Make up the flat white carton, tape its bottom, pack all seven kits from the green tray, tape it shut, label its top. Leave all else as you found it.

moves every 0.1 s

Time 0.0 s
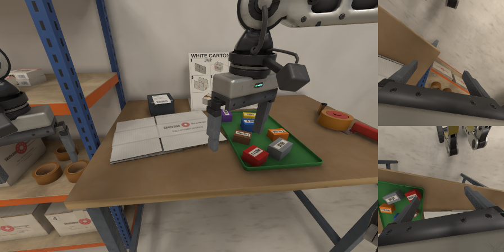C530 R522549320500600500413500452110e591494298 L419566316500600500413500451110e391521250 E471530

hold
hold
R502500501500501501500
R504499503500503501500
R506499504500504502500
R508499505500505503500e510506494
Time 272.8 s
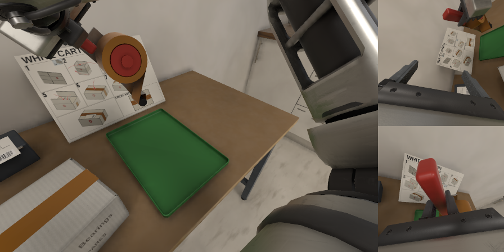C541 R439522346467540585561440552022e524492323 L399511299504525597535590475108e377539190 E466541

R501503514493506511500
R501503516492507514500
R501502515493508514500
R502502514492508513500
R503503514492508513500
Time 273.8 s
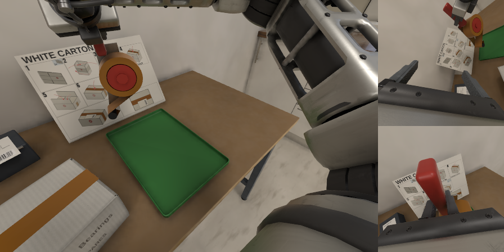C541 R442527363467550581593499538022e531503331 L399511299504525597535590475108e377539190 E466541

R510505515491509514500e511507505
R511504515491509513500
R512505514491509513500
R513506514491509513500
R515506514491509513500
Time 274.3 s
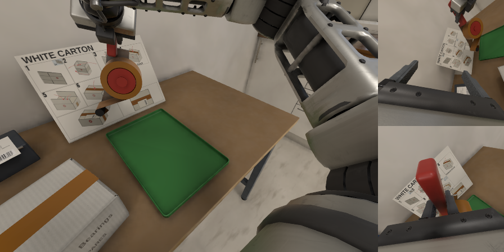C541 R449530371467555577594529519022e537509334 L399511299504525597535590475108e377539190 E466541

R516506514491510513500
R518507514491510513500
R519508514491510513500
R521508514491510513500
R522509514490510513500
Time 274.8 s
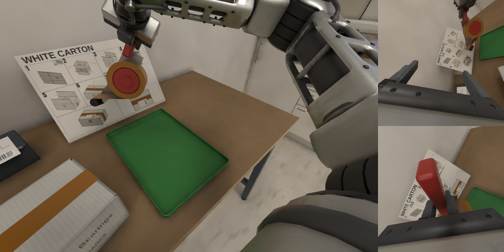C541 R459535379467560573585553495022e547515336 L399511299504525597535590475108e377539190 E466541

R524509513490510513500
R526510513491510513500e525510499
R527510513491510513500e526507497
R528512512490511512500e525510497
R530512512489511512500e525512496
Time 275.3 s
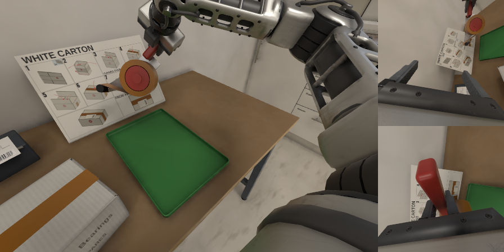C541 R474541386467565568567567469022e560521335 L399511299504525597535590475108e377539190 E466541

R531512512489511512500e527511494
R533512512490511513500
R533513511490511512500
R535515510490511512500
R536514510490511512500
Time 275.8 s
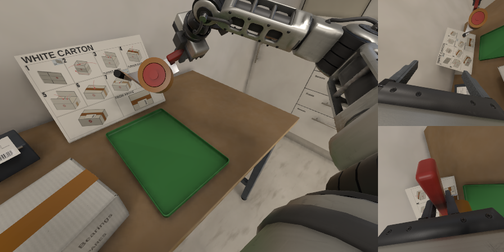C541 R492549393465570563542572444022e574527331 L399511299504525597535590475108e377539190 E466541

R537515510489511511500
R538516510489511511500
R538517509489512512500
R539517508489512511500
R539516507489512511500
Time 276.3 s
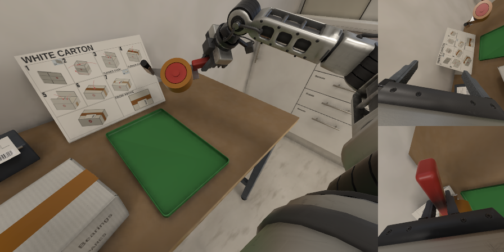C541 R513559398464575556514564424022e587532324 L399511299504525597535590475108e377539190 E466541

R539517507489512510500
R540518507489512510500
R539518506489512510500
R538518505489512510500
R536519504488512509500
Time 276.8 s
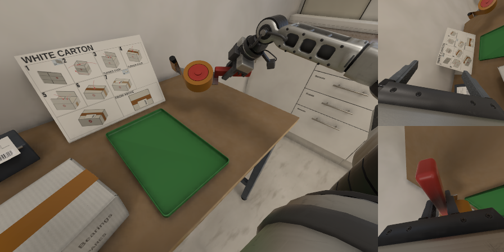C541 R534569401462579548485546413022e596534316 L399511299504525597535590475108e377539190 E466541

R536519504488513509500
R534518503489513509500
R532517503489513508500
R529517503488513508500
R526517502488513508500
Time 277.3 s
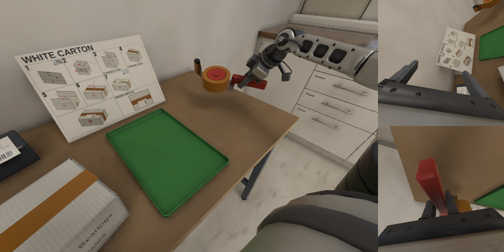C541 R552580403461583539458522412022e598535314 L399511299504525597535590475108e377539190 E466541

R523517501488513507500
R520516500489513506500
R515517500490512506500
R512520500491511506500
R506529499494507504500
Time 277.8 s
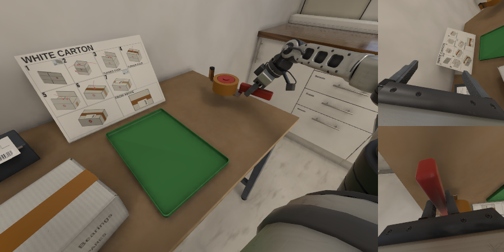C541 R561591403461587531438500422022e597536315 L399511299504525597535590475108e377539190 E466541

R501536499499502502500
R500534500
R500526500e496502506
R500517500
R500511500501500500510
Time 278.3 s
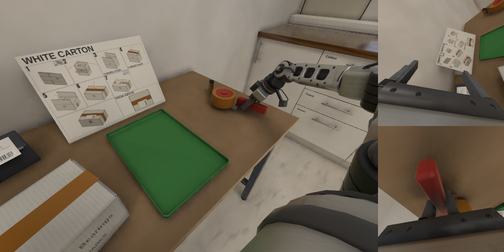C541 R561607403461587531437500422022e594539318 L399512299504525597535590475108e377539190 E466541

R500506499500500500506
hold
hold
R500501499500500500528
hold
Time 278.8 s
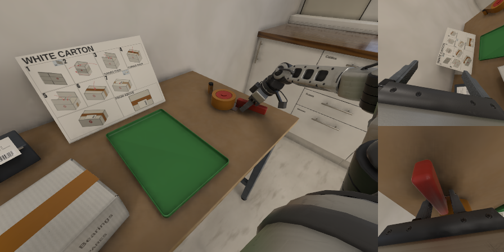C541 R561608403461587531437500422053e594539318 L399512299504525597535590475108e377539190 E466541

R500500500
hold
hold
hold
R505483496
R511466491500499501500
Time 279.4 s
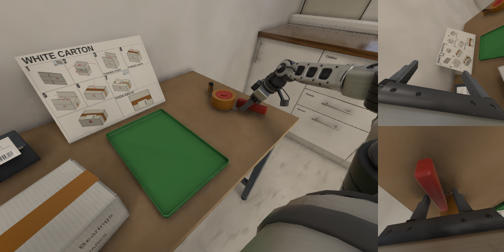C541 R562603402461587531437500422056e595538317 L399512299504525597535590475108e377539190 E466541

R513459490
R511464491500500500500
R507477495
R503490498
hold
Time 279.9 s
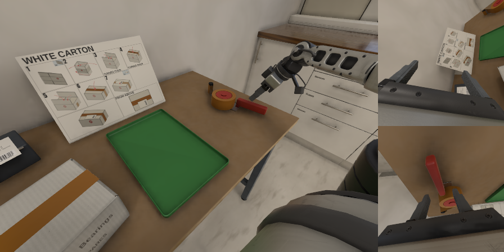C541 R566590399461586531438500422056e601535311 L399512299504525597535590475108e377539190 E466541

R500500500
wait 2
E508500
E530500
E562500
E595500
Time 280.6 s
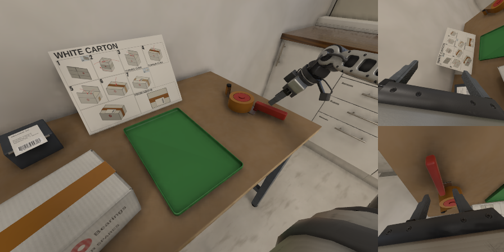C541 R584590391464586535430500429056e608535300 L407512309514525596533590471108e373539203 E472541

E621500
E634500
E632500
E615500
E585500
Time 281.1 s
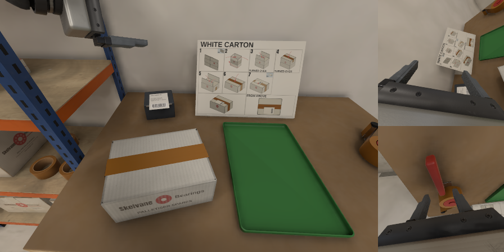C541 R668590294496586550400500493056e626535210 L481512350574525563506590457108e386539292 E513541

hold
hold
hold
hold
hold
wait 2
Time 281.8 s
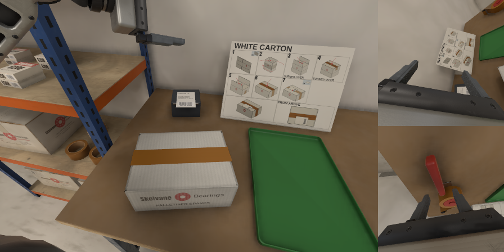C541 R674590274502586550400500505056e623535195 L495512351581525554501590457108e393539305 E520541

R482499515502493499500
R463498530504486498500
R455498536505483498500
R456498536505482498497
R456499536506482497500
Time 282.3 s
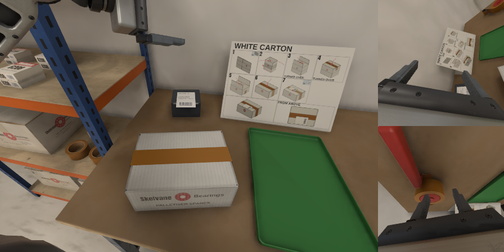C541 R657589288493583555402504481053e623536197 L495512351581525554501590457108e393539305 E520541

R456498536507483497500
R455498535507483497500
R455498535508484497497
R455498535508484496500
R455498534508484496500e503502519
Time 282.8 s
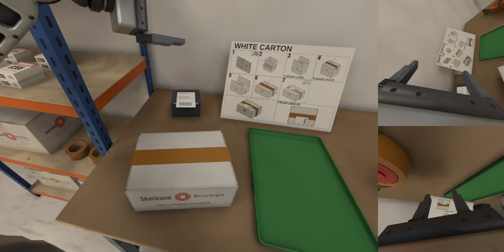C541 R632588308479576562413515453050e625538205 L495512351581525554500590457108e393539305 E520541

R455498533509484496500e502501521
R455496532510485495496
R454497531509485495500
R453497530509486495500
R452497530510486495500
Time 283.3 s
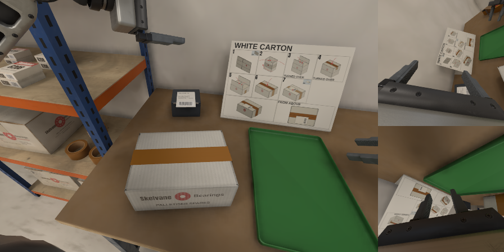C541 R610587324469569566430530435046e625539218 L495511351581525554501590457108e394539305 E520541

R452497529511486495496
R452498528511487495500
R452497527511488494500e494505530
R451496526512488494500e493502530
R451496525512488494496
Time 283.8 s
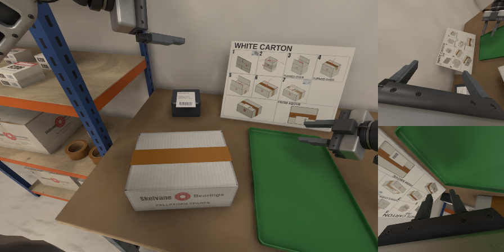C541 R583585339458559569451550428042e622542233 L495511351581525554501590457108e394539305 E520541

R451497524512489494500
R450497524512489493500
R449497523512489493500
R449496522512490493500
R450496521512491494500
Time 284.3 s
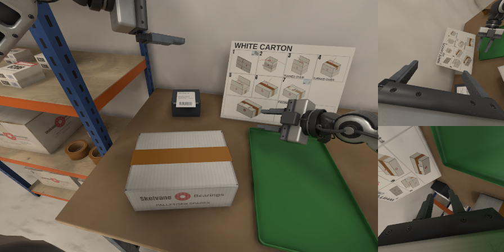C541 R556584352450549572474571434038e614545252 L495511351580525554500590457108e394539305 E520541

R450496521513491494500
R449497520513491493500e475506531
R449496520513492493500e472508530
R449495520513492493500e469512528
R450496520513493493500e466515526
